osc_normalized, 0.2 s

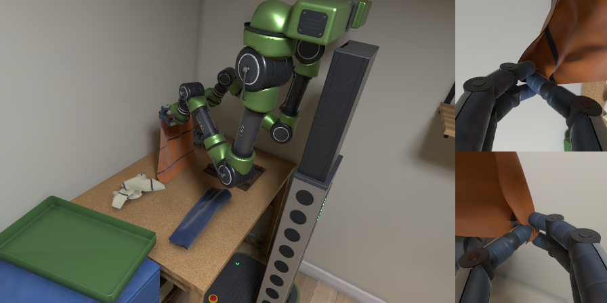R 559 -147 343, 88 13 -47, 46 6 88, 0, tips 0 -7 146, 12 6 148, -12 7 147. L 557 64 344, 86 -19 -47, -46 10 -88, 0, tips 0 4 145, 12 -5 148, -12 0 144. Base. Camera -218 998 939, 37 -77 -52, -86 -50 13

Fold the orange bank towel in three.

[-0.005, 0.002, 0.008, 0.000, 0.000, 0.000, 1.00, 0.000, 0.000, 0.000, 0.000, 0.000, 0.000, 0.000, 0.000, 0.000, 0.002, 0.000, 0.002, 0.000, 0.000, 0.000, 1.00, 0.000, 0.000, 0.000, 0.000, 0.000, 0.000, 0.000, 0.000, 0.000, 0.000, 0.000, 0.000]
